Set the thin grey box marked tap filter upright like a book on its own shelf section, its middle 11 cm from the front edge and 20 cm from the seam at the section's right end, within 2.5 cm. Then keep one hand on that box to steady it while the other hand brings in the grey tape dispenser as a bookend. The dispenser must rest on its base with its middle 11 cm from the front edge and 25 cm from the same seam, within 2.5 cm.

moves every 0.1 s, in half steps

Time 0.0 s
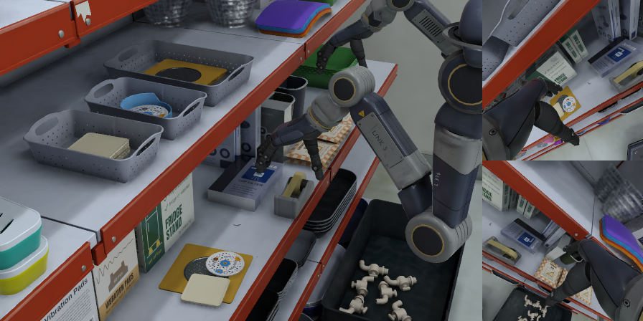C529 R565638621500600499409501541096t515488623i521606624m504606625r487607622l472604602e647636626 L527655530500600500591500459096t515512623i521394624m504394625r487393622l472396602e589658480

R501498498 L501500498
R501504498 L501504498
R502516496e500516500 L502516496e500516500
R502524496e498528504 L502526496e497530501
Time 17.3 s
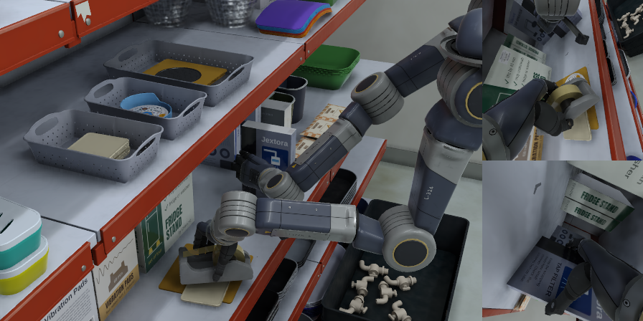C529 R517693592537531587408501539096t514477617i521618617m503618618r487618616l472610598e578635574 L488700508475597498510501400052t516481624i521415625m504415625r488415621l472413610e575661479

Rt499509503
hold
R504498502500500500500t496509503l499502498
hold
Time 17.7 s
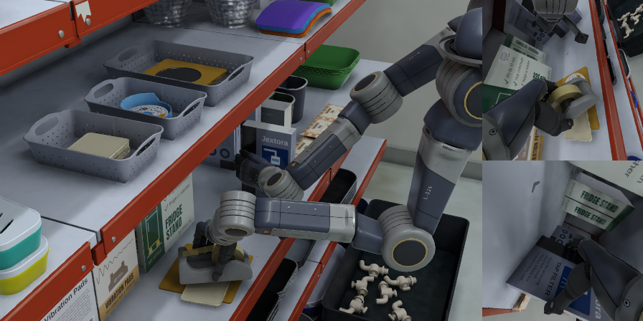C529 R517693593538531587408501539096t516477617i521618617m504618618r487618616l472610598e578635575 L487700508475597498510500400052t516481624i521415625m504415625r488415621l472413610e575661479

hold
Rt498506502i500496502m500497501r501495502l500501500
Rt499502501i500499501m500499501r500498501
Rt500499499i500501499m500501499r500501499
Rt500497498i500502498m500502498r500502498l500502499
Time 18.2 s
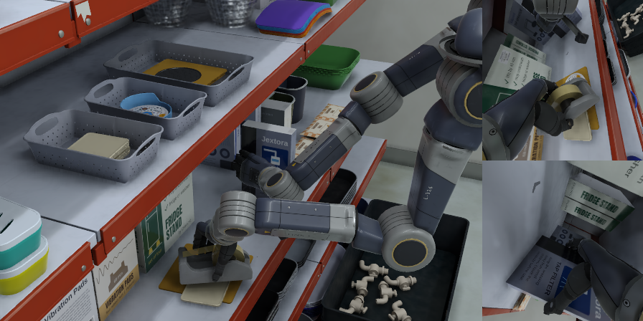C529 R517693593538531587408501539096t516477617i521619617m504619618r487619615l472611598e578635575 L487700508475597498510501400052t516481624i521415625m504415625r488415621l472413610e575661479

Rt501496498i500503498m500503497r500503497l500503498
Rt497496497i500505496m500504496r500505496l500503497
Rt499493494i500506494m500506495r500508494l498511489
Rt499495496i500504496m500504497r500505495
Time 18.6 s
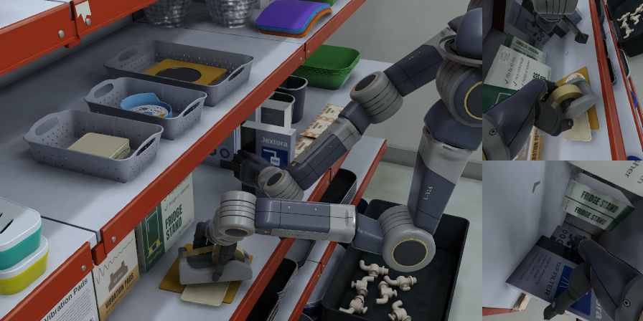C529 R517693593538531587408502539096t515470613i521624612m504624613r487625610l472617593e578635575 L487700508475597498510501400052t516481624i521415625m504415625r488415621l472413610e575661479

Rt500497497
Rl500501499
R504498497
R498498486r500500501
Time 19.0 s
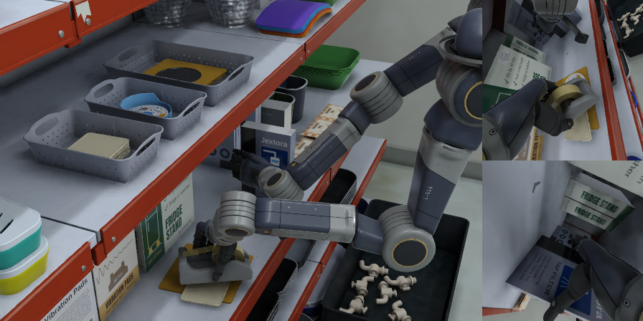C529 R517693593538531587408502539096t515467610i522627610m504626612r487627607l470623586e578635575 L487700508475597498510501400052t516481624i521415625m504415625r488415621l472413610e575661479

R492496476
R491494470
R492494476
R497494487i500499500
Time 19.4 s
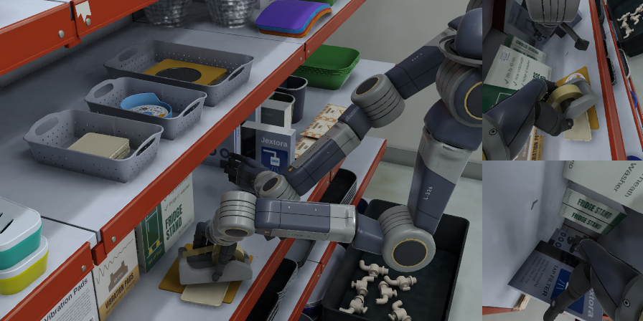C529 R514692587538531587408502539096t515467610i522627610m504626612r487627608l470622587e577633565 L487700508475597498510501400052t516481624i521415625m504415625r488415621l472413610e575661479

hold
R504498502
hold
hold
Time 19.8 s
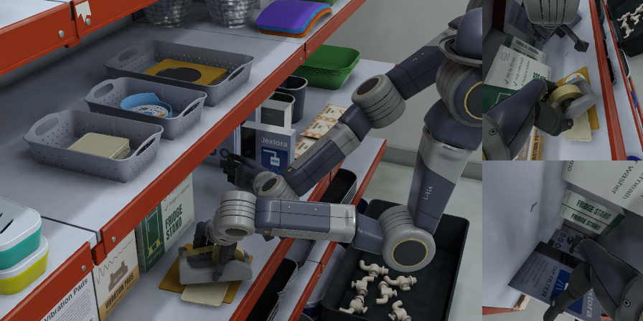C529 R514692586538531587408502539096t515467610i522626610m504626612r487627608l470622587e576633564 L487700508475597498510501400052t516481624i521415625m504415625r488415621l472413610e575661479

hold
hold
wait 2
R504488500491498504500t500504503i500496503m500495504r500494504l501495505
R506478497482494509500t500510508i500489509m500488509r500487509l502489510
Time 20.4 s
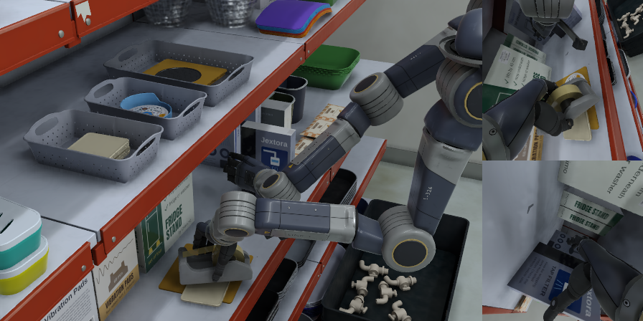C529 R513691585536536586407501538096t515469611i521623612m504623614r487624611l471619590e576633568 L487700508475597498510501400052t516481624i521415625m504415625r488415621l472413610e575661479

R510470498474494511500t500511508m500488509r500487509l501490509
R511466497469492511500t500508505i500488508m500488508r500488508l500491508
R513464493472488510500t500505502i500487507m500488505r500488505l500489508
R517466489475482510500t500504502i500487506m500487503r500488503l500490507
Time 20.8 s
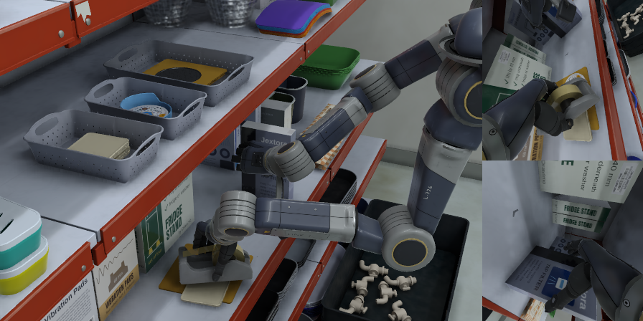C529 R515685584525557579404501529096t515480619i521607623m504606624r487606621l472605602e579635589 L487700508475597498510501400052t516481624i521415625m504415625r488415621l472413610e575661479

R520470488477474506500t500505503i500487503m500488501r500489501l501490506
R522474489480470503500t500507504i500490501m500488501l500493504e531504566
R523474490483470502500t500508504i500495500m500494501r500494500l500497502
R523474490483468502500t500513503i500496500m500496500r500494500l500496502
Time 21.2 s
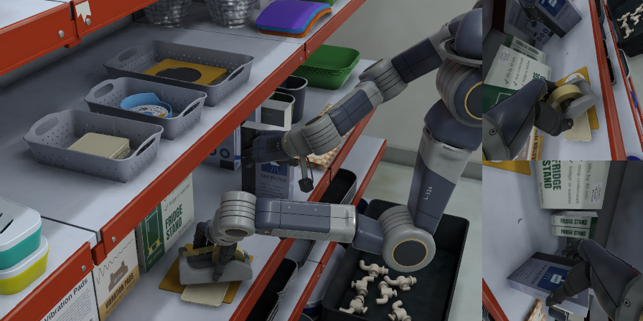C529 R519679581505569572400501506090t515489623i521595626m504594626r487596621l472597606e587636604 L487700508475597498510501400052t516481624i521415625m504415625r488415621l472413610e575661479

R526476493487466500500t500511502r500496500
R530478498491466500500
R533482501494466499500t500504500
R532482503496464498500t500503500e546488555
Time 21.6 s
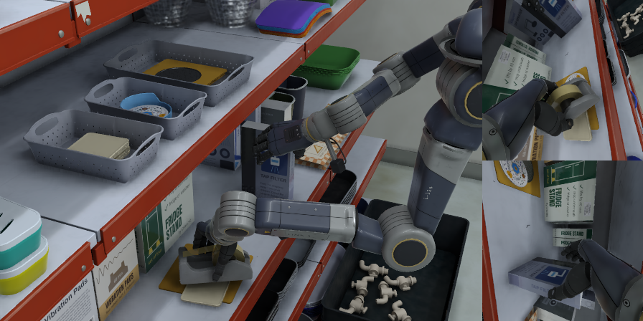C529 R523676580488573567402501482079t515499625i521593626m504593625r487593621l472594607e598637616 L487700508475597498510501400052t516481624i521415625m504415625r488415621l472413610e575661479

R532482503496464498500i500498500m500499500e546480555
R531482505494466499500t500500499i500499500m499500500e548476554
R531482505495466497500t500502500i500499500m500499500
R530482507496464498500t500501500i500501500m500501500
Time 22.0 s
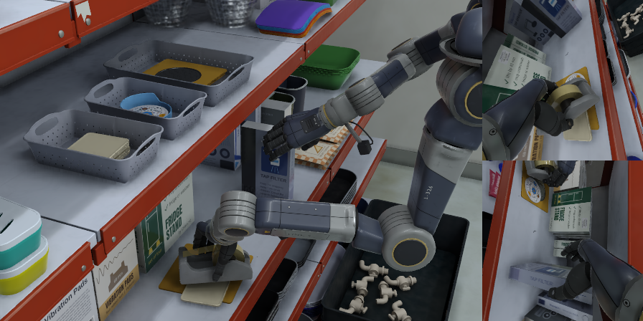C529 R530671580470576557412501453075t515501624i521592626m504592625r487593621l472594607e608632628 L487700508475597498510501400052t516481624i521415625m504415625r488415621l472413610e575661479

R526484511498464499500m501500500
R521486515498464499500
R519486519498464499500
R519486521500464500500
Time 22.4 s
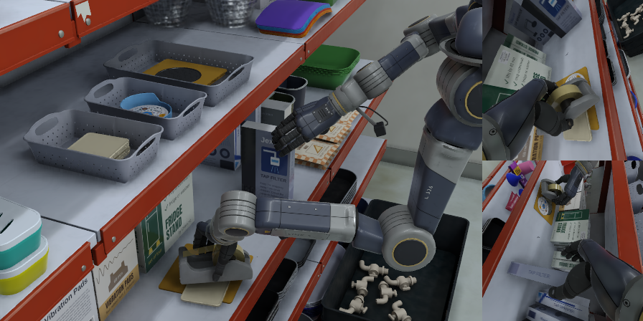C529 R533668583455577546429500430076t515502625i521592626m505592625r487593621l472594607e620621639 L487700508475597498510501400052t516481624i521415625m504415625r488415621l472413610e575661479

R517488520500464500500m499500500
R517488520498464499500
R516488517498466499500
R512488515500470500500
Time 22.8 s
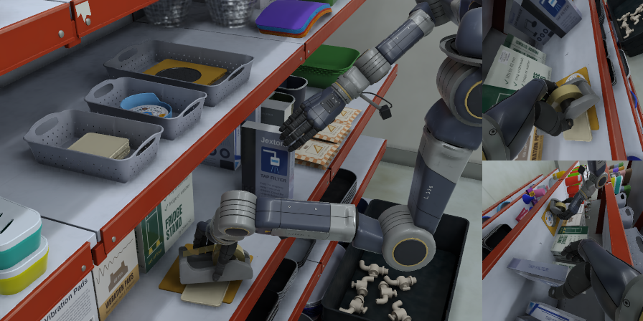C529 R536666587445577532450500413076t515502625i521592626m504592625r487593621l472594607e626602647 L487700508475597498510500400052t516481624i521415625m504415625r488415621l472413610e575661479

R510490512500476500500
R509494509500484500500
R506496505500492500500
hold
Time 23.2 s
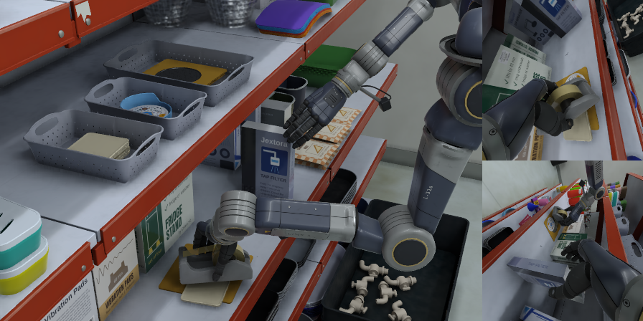C529 R537665589441577527459500409076t515502625i521592626m504592625r487593621l472594607e626590649 L487700508475597498510500400052t516481624i521415625m504415625r488415621l472413610e575661479

hold
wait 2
R502500496
hold
R502500496
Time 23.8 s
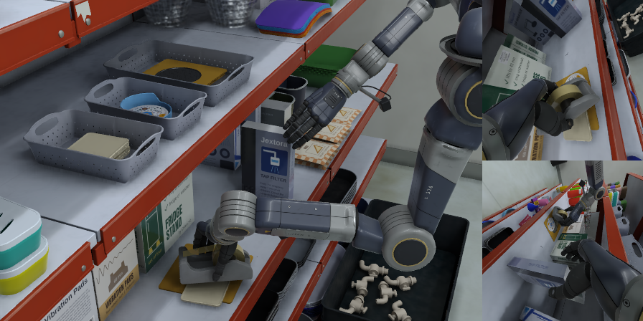C529 R537665589442577526459500409076t515502625i521592626m504592625r487593621l472594607e626590649 L487700508475597498510500400052t516481624i521415625m504415625r488415621l472413610e575661479

hold
hold
R490504502500498500500t500502500i500498500m500497500r500497500l500498501
R477510506t500504500i500496500m500495500r500494500l500496502
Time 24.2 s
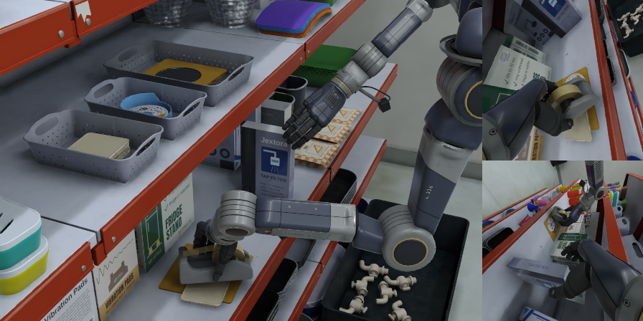C529 R536665588441577526460500409075t515502625i521592626m504592625r487592621l472593608e625590648 L488700508475597498510500400052t516481624i521415625m504415625r488415621l472413610e575661479

R469516509t500504500i500496500m500495500r500494500l500496501
R466518509t500504500i500496500m500495500r500494500l500495501
R469516507t500504500i500496500m500495500r500494500l500494500
R475512505t500504500i500496500m500495500r500495500l500494500
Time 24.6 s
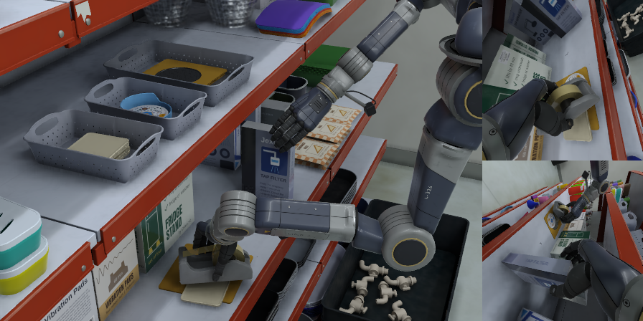C529 R529669590442577526460500408065t515506625i521587626m504586625r487585621l473587609e618590647 L487700508475597498510500400052t516481624i521415625m504415625r488415621l472413610e575661479

R482508504t500504500i500495500m500495500r500495500l500495500
R489504503t500504500i500495500m500495500r500495500l500495500
R497502501t500504500i500495500m500495500r500495500l500495500
Rt500504500i500495500m500495500r500495500l500495500
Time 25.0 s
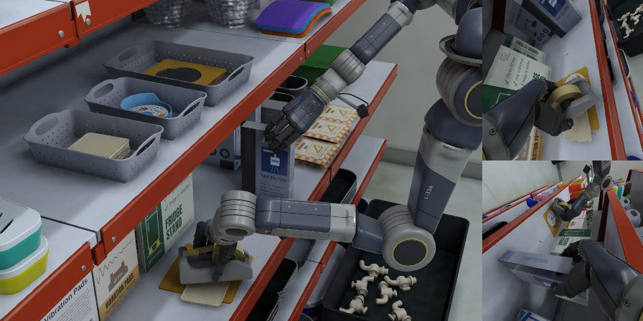C529 R525671591441577526460500408054t515511625i521581626m504579625r487578621l473580609e615590646 L487700508475597498510500400052t516481624i521415625m504415625r488415621l472413610e575661479

Rt500504500i500495500m500495500r500495500l500495500
Rt500504500i500495500m500495500r500495500l500495500
Rt500505500i500495500m500495500r500495500l500495500
Rt500505500i500495500m500495500r500496500l500495500 Lt500456483i500526496m501515497r500507500
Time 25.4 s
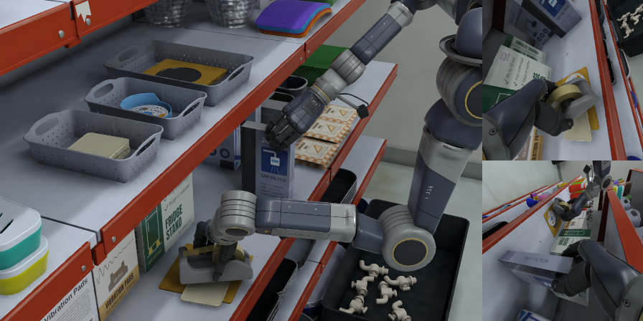C529 R525671591441577526460500408041t515517625i521574626m504572625r487571621l473572609e615591646 L487700508475597498510500400052t516481624i521415625m504415625r488415621l472413610e575661479

Rt500505500i500494500m500495500r500496500l500495500
Rt500505500i500494500m500495500r500496500l500495500 L504494502
Rt500501500i500494500m500499500r500496500l500495500 L508496511500504500500
Rt500502500i500499500m500499500r500501500 L513496523499510502500
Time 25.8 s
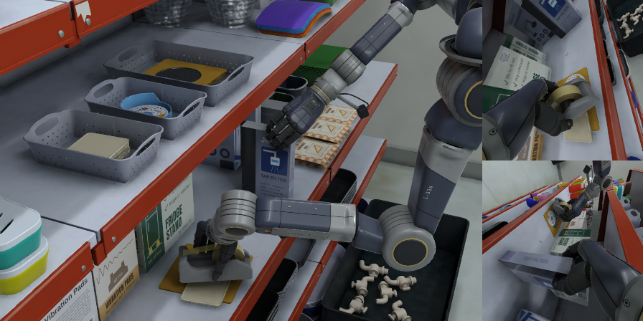C529 R525671591441577526460500408033t515519625i521568626m504568626r487567622l473566609e615591646 L488700509475597498509500400052t514482624i522415625m505415625r488414622l472413610e575661479

Rt500509498i500498499m500498499r500499500 L520496540498516504500
Rt501515497i500495498m500497499 L529498558496522503500
Rt501517496i499492498m500496498 L536498570496528503500
Rt501515497m500495498r500497499 L538498578498532504500t503456483r500507500
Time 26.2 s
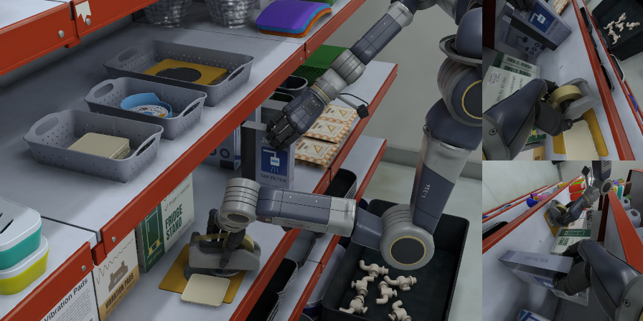C529 R525671591441577526460500408031t515521624i521568625m504568625r487568622l473564609e615591646 L493700521473596500492498400052t514482624i522415625m505415625r488414622l472413610e575661480

Rt501515497i500491498m501494498l500499500 L539498581498532504500
Ri500491498 L539500581496532503500
Rt500515497 L538500583496532503500
L536500584498530504500
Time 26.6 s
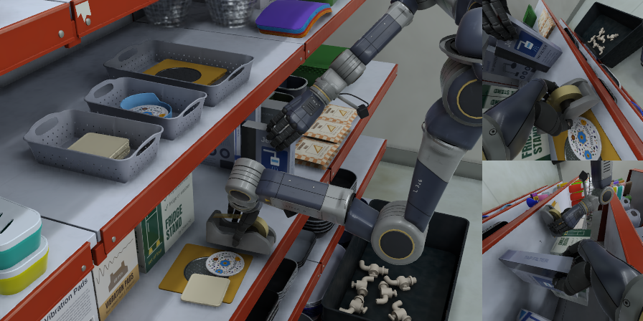C529 R525671591441577526460500408031t516521624i521568625m504567625r487567621l473564609e615591646 L501701540471596504468495406052t514481624i522415625m505415625r488414622l472413610e573660482

L529502587498522504500
L523502591499510502500
L518504591500504500500
L515506589
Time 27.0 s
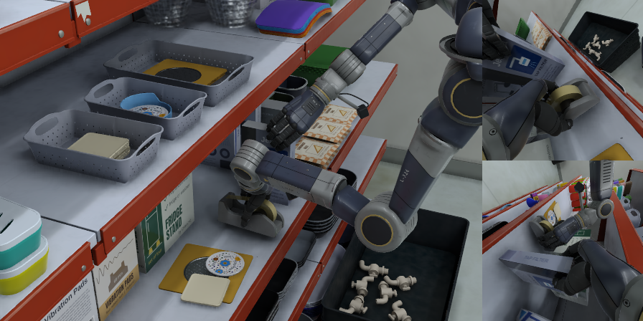C529 R525671591441577526460500408031t516521624i521568625m504567625r487567621l473564609e615591646 L506703560471595506457492410052t514481624i522415625m505415625r488414622l472413610e567658488

L514504577t504456483
L513502563
L508500545
L506498528
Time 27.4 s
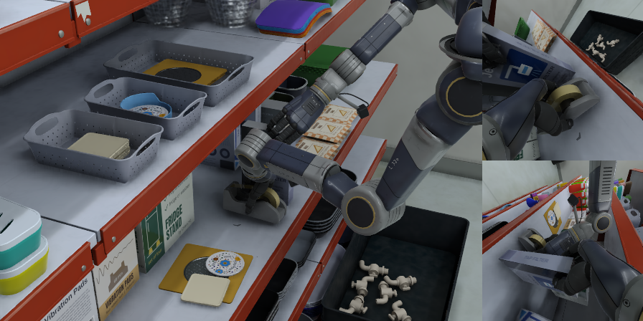C529 R525671592441577526460500408031t516521624i521568625m504567625r487567621l473564609e615591646 L509705575471595506457492410052t515482624i522415625m505415625r488414622l472413610e563654495

L503498513
R502498496500498500500
L503494499
hold
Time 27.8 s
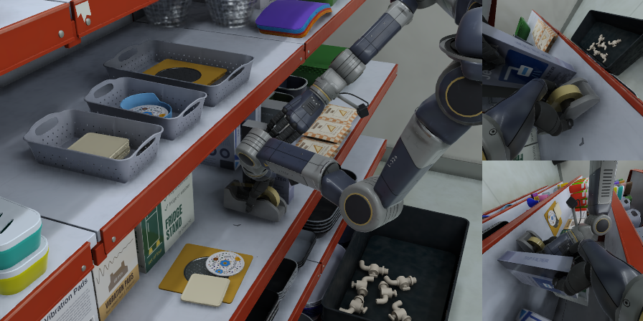C529 R525671592441577526460501408031t515521624i521567626m504567625r487567621l473564609e615590646 L509706577471595506457493410052t515482624i522415625m505415625r488415622l472413610e562654496

L501494498502498501500
L499496497505494496500
L497500496507488490500
L497502496
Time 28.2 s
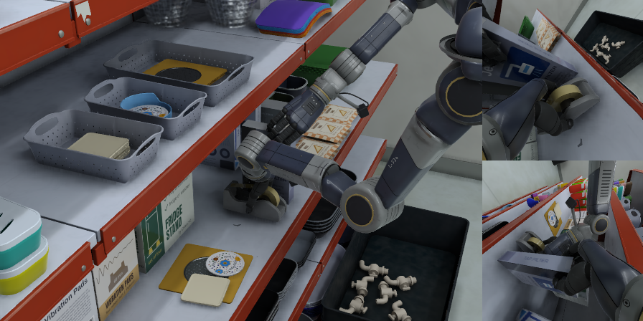C529 R525671592441577526460501408031t515521624i521567626m504567625r487567621l473564609e615590646 L508706577474596508461497408052t515482624i522415625m505415625r488415622l472413610e563654496

L502504496
R502498496t500516497m500496499r501498500 L501504498
L504496497
Lt505456483m499515497
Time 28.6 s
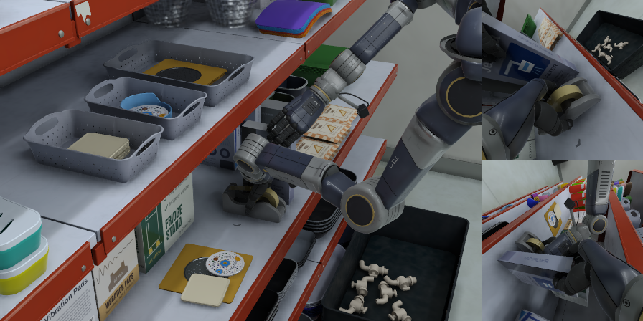C529 R525671591441577526460501408031t515521624i521567626m504568625r488567622l473564609e614590646 L508707577474596508462498407052t515482624i522415625m505415625r487415622l472413610e563654496

hold
hold
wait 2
L501496498
hold
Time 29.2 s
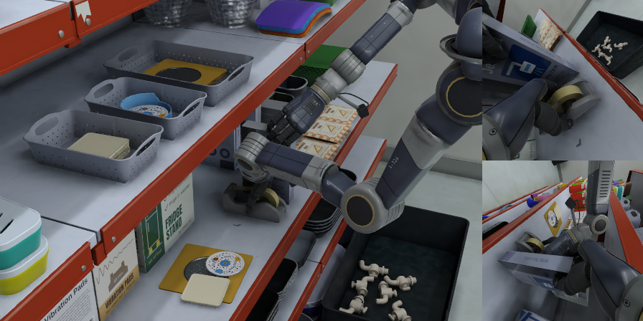C529 R525671591441577526460501408031t515521624i521567626m504568625r488567622l473564609e614590646 L508706577474596508462498407052t515482624i522415625m504415625r487415622l472413610e563654496

L501496498
hold
L501500498t503466489i499520498m501511498r500505499
Lt501488498i499507500m500504500r500502500
Lt500501500i500499500m500499500r500499500
Lt500502500i500498500m500498500r500498500l500498499
Lt500502500i500497500m500497500r500496500l500496499
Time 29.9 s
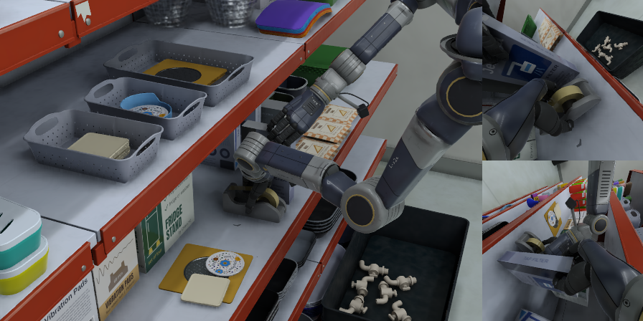C529 R525671592441577526460501408031t515521624i521567626m504568625r488567622l473564609e614590646 L508706577474596508462498407056t515484625i522413625m504414625r487414622l473413610e563654496

Lt500503500i500496500m500496500r500495500l500495498
Lt500512500i500493500m500492500r500494500l499492497
Lt500509500i500497500m500491500r500498500
Rt501516497i500492498r500496499 L503498499503500499500t500505500i499501500m500492499r500502500l499496499
